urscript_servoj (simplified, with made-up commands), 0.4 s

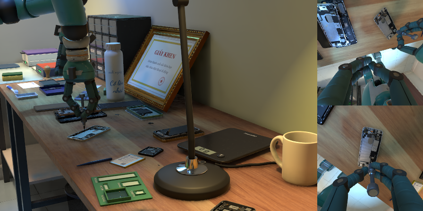R joints 140 50 -122 103 114 -54 109, 499 -100 78, 1 0 -100, 73 -69 1, 5, tips 0 -11 145, 12 11 146, -12 11 146. L joints 112 48 -66 85 -67 98 -40, 487 52 175, -31 -16 -94, -21 -95 23, 0, tips 0 4 145, 12 -4 146, -12 -5 146. Torso joints 381. Base. Camera 172 -1256 391, 43 87 -25, 90 -45 -2
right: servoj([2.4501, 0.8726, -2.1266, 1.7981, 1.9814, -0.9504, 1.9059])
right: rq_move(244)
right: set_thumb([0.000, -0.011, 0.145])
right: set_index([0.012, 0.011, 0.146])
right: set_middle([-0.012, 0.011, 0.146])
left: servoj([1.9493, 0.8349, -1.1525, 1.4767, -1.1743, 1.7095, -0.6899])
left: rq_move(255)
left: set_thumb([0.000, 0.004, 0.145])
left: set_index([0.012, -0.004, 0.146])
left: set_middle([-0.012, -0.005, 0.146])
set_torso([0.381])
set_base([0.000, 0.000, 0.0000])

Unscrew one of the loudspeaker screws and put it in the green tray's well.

right: rq_move(255)
right: set_thumb([0.000, 0.004, 0.138])
right: set_index([0.012, -0.001, 0.141])
right: set_middle([-0.012, -0.001, 0.141])
left: servoj([1.9295, 0.8191, -1.1334, 1.4687, -1.2282, 1.7367, -0.9867])
left: set_thumb([0.000, 0.002, 0.144])
left: set_index([0.012, -0.001, 0.145])
left: set_middle([-0.012, -0.004, 0.146])
